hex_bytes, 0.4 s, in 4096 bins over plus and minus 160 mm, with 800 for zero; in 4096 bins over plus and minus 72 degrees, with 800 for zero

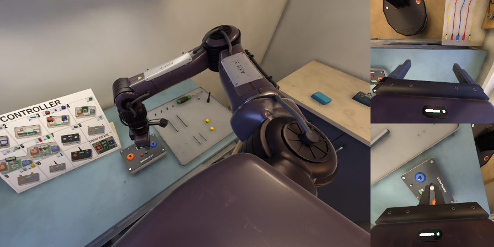R -161 555 317, 0 100 0, 21 0 -98, 12. L -397 417 -79, 0 100 0, -85 0 -53, 110. Base. Head -46 52. Camera 648, 0 78 62, 100 0 0

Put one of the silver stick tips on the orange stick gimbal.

42D8528437FE8075CCFF5804810805803800800000800800800800800
